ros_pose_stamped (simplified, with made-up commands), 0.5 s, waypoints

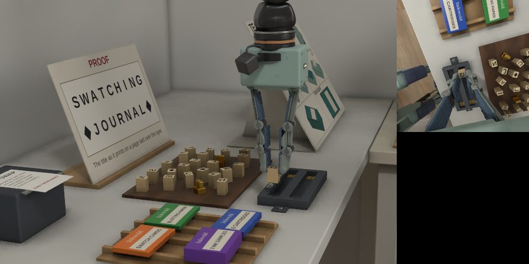R 369 197 73, 0 0 -100, 99 15 0, 17. Camera -37 1144 377, 49 -84 -24, -87 -49 -3
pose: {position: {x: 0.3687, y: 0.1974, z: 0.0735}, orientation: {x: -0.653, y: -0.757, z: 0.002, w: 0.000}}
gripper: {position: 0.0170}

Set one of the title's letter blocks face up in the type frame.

pose: {position: {x: 0.3687, y: 0.1965, z: 0.0615}, orientation: {x: -0.653, y: -0.757, z: 0.002, w: 0.000}}
gripper: {position: 0.0114}
